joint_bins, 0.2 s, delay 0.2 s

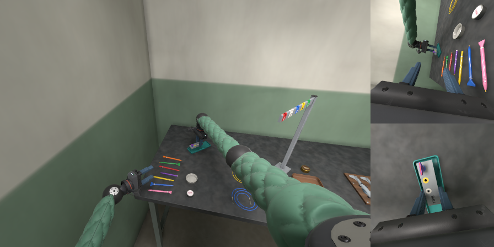R joints 53 28 -24 32 41 -84 76, 963 -591 47, -1 9 -100, 100 3 0, 31. L joints 21 9 -36 88 85 -39 26, 776 -170 143, 32 -94 -13, -6 12 -99, 56. Torso joints 849. Camera 145 -47 849, 75 -39 -54, -46 -89 0

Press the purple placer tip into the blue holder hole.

130 126 128 121 127 134 125 0 128 128 128 128 128 128 128 130 128
